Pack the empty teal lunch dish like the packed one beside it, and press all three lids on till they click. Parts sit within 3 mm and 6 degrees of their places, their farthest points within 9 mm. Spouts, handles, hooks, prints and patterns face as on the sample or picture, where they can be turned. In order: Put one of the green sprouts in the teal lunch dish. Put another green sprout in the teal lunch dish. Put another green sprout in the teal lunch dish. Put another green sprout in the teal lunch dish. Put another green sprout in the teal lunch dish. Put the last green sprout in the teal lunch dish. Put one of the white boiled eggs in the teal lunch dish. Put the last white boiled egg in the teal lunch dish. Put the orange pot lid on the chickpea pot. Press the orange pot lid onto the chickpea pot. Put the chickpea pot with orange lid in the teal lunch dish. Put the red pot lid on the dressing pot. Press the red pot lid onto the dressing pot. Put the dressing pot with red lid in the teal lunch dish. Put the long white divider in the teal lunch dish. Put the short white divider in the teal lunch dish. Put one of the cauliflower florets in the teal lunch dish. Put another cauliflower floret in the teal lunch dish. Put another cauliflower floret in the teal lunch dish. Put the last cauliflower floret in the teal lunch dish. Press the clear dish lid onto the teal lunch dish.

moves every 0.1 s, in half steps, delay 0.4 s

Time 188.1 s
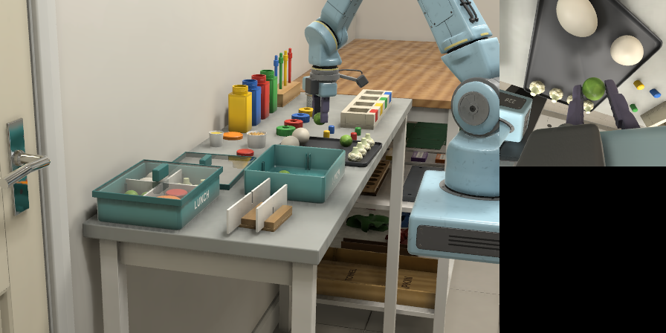C516 R537614720500600501468499595030e575500684

R450500400500528500500
R450500398498528500500e472502434
R450500400498528500500e474504436
R451500402500528500500
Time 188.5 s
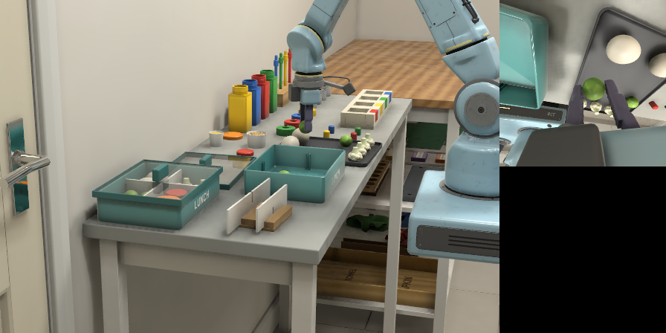C516 R528614701500600501486499599030e570499671

R451500402500528498500
R452500400500526498500
R456502409500524500500
R461500420500522500500
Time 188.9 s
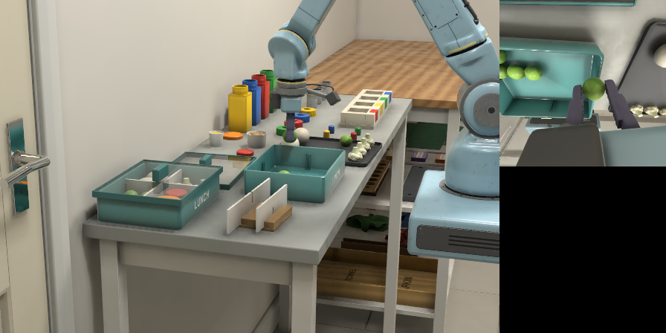C516 R515614676500600500510500599030e564500657

R473500449500516500500
R486500474
R496500491498502500500
hold
